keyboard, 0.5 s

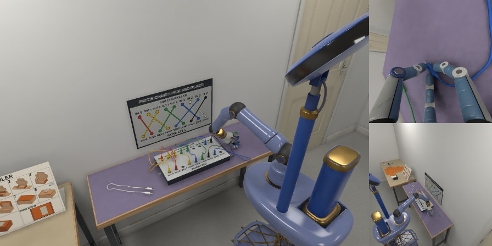R 315 1140 1356, 68 71 21, -68 71 -21, 17, tips 0 -18 146, 14 6 146, -15 6 146. Base. Camera 1157, -3 57 82, 100 6 0

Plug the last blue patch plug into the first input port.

> f3 x17 thumb 0 6 -2 index -4 -2 -3 middle 7 -3 -3
